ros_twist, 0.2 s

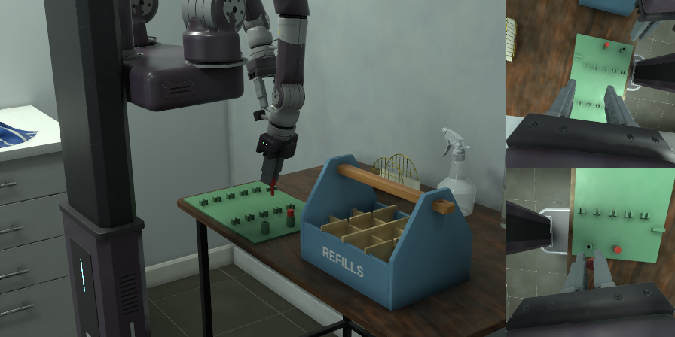R 280 -62 160, -6 29 -96, 98 21 0, 16. L 418 104 305, -3 -35 -93, -100 5 2, 50. Base. Camera -675 -1377 701, 54 79 -30, 82 -57 -3

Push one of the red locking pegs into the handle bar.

right_twist: {linear: {x: 0.108, y: -0.110, z: 0.158}, angular: {x: 0.01, y: 0.00, z: -0.26}}
right_gripper: {position: 0.000}
left_twist: {linear: {x: 0.000, y: 0.000, z: 0.000}, angular: {x: 0.00, y: 0.00, z: 0.00}}
left_gripper: {position: 0.050}
cmd_vel: {linear: {x: 0.000, y: 0.000}, angular: {z: 0.00}}
